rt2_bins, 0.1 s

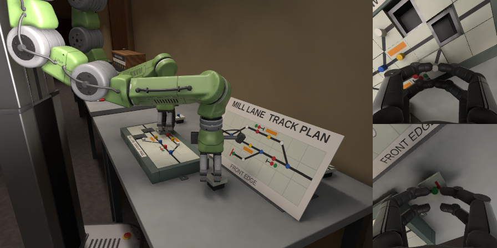R 507 -274 32, -1 0 -100, -10 -100 0, 18, tips 18 -16 130, 18 17 130, -18 17 130, -18 -17 130. L 373 54 49, -1 0 -100, 13 99 0, 7, tips 18 12 131, 18 -11 131, -18 -7 130, -18 6 130. Base. Camera 429 -903 423, 2 94 -34, 100 -3 -2

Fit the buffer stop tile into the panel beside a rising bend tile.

0 128 128 127 128 128 128 234 128 128 128 128 128 128 128 128 128 128 128 128 128 128 125 128 128 128 255 128 129 129 128 126 129 128 127 129 128 129 129 128 128 128
